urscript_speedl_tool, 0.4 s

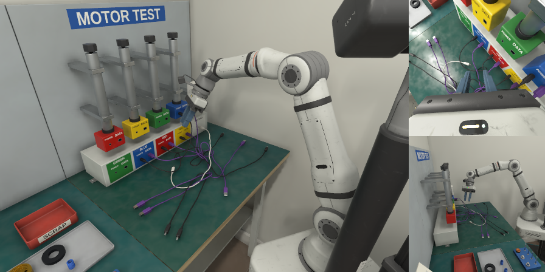R -81 429 876, -48 86 -15, -30 0 96, 30. Base. Camera 616, 0 49 87, 100 0 0

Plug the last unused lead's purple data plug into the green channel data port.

speedl(in_tool([0.124, -0.159, 0.125, 0.41, -0.01, -0.69]), a=5)
rq_move(186)
set_base([0.000, 0.000, 0.000])
